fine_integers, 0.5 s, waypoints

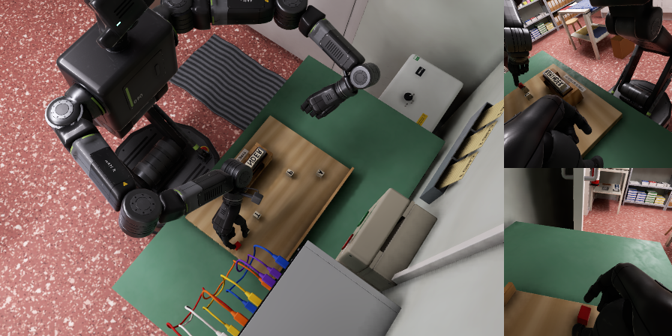R 545 -160 867, 52 -7 -85, -14 -99 0, 19, tips 15 23 124, 15 71 126, 6 43 74, -10 40 66, -22 39 60. L 474 316 940, -28 11 -96, 36 93 0, 19, tips 14 -23 124, 15 -71 126, 7 -43 74, -10 -40 66, -22 -39 59. Base. Camera 724 -405 2246, -19 31 -93, 80 60 3
54450,-16017,86661,29776,-2018,8439,1917,1531,2276,12415,1546,7063,12579,649,4322,7407,-982,4024,6571,-2173,3914,5978,47377,31625,94024,-5171,-27974,-777,1901,1450,-2318,12412,1520,-7116,12559,662,-4321,7368,-1024,-4039,6603,-2188,-3936,5916,0,0,0

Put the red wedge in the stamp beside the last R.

54447,-16041,86647,29783,-2010,8434,1935,1553,2266,12417,1540,7044,12575,646,4331,7426,-987,4029,6551,-2144,3879,5950,47615,33118,94122,-4376,-27958,-689,1930,1463,-2308,12414,1515,-7099,12555,656,-4331,7371,-1026,-4044,6654,-2166,-3928,5915,-6,-4,1
